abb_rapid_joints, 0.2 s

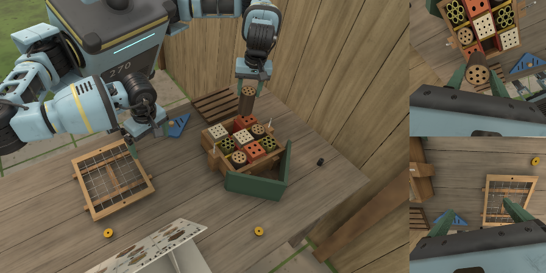R joints 130 45 -95 117 101 -90 72, 437 -182 1000, 0 0 -100, 0 -100 0, 110. L joints 126 36 -87 93 99 -98 6, 530 180 1035, -1 0 -100, -79 -62 1, 53. Torso joints 412. Base. Camera 891 -446 1651, -42 47 -77, 73 68 2
T_ROB_R: MoveAbsJ [129.9,44.6,-95.0,116.7,101.1,-89.9,71.6], vmax, fine, tool0;
T_ROB_R: g_MoveTo 110.0;
T_ROB_L: MoveAbsJ [126.0,35.8,-87.1,92.8,99.0,-98.2,6.0], vmax, fine, tool0;
T_ROB_L: g_MoveTo 52.9;
Set_torso [411.9];
Set_base [0.0,0.0,0.0];

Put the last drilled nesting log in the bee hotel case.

T_ROB_R: MoveAbsJ [130.2,44.6,-94.8,116.8,101.2,-90.1,71.7], vmax, fine, tool0;
T_ROB_L: MoveAbsJ [126.3,30.2,-88.2,92.0,99.5,-96.7,4.6], vmax, fine, tool0;
T_ROB_L: g_MoveTo 44.7;
Set_torso [410.6];
Set_base [0.1,0.1,0.0];
